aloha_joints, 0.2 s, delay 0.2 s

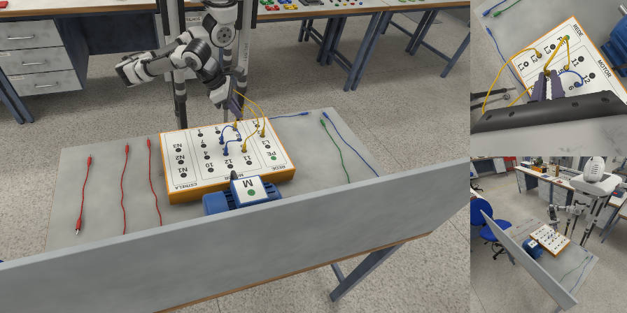R joints 82 73 -66 130 105 -87 -22, 613 -30 182, 21 52 -83, 93 -36 1, 10. Torso joints 604. Base. Camera 1272 -268 746, -63 23 -74, 29 96 5
[1.439, 1.271, -1.155, 2.270, 1.827, -1.527, -0.381, 0.09, 0.604, 0.000, 0.000, 0.000]

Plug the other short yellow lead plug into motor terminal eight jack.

[1.506, 1.174, -1.317, 2.304, 1.681, -1.484, -0.446, 0.00, 0.603, 0.000, 0.000, 0.000]
